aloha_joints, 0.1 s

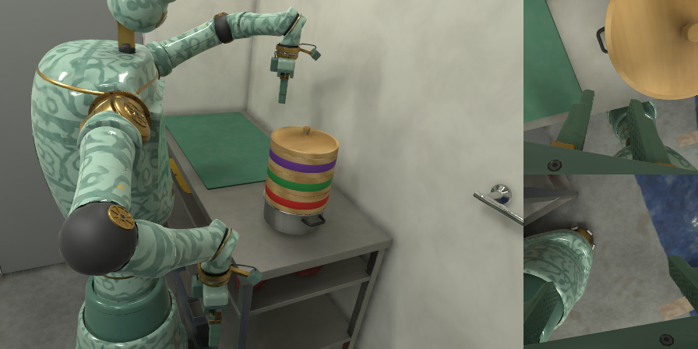R joints 46 90 -84 133 78 -72 71, 239 -380 892, -1 0 -100, 1 -100 0, 110. L joints 119 28 -93 88 153 -122 89, 474 128 1243, 1 0 -100, -24 -97 0, 34. Torso joints 395. Base. Camera 172 -969 1579, 21 86 -47, 98 -18 10
[2.084, 0.494, -1.629, 1.543, 2.677, -2.130, 1.558, 0.31, 0.799, 1.573, -1.458, 2.321, 1.367, -1.250, 1.235, 1.00, 0.395, 0.000, 0.000, 0.000]

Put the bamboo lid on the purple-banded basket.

done
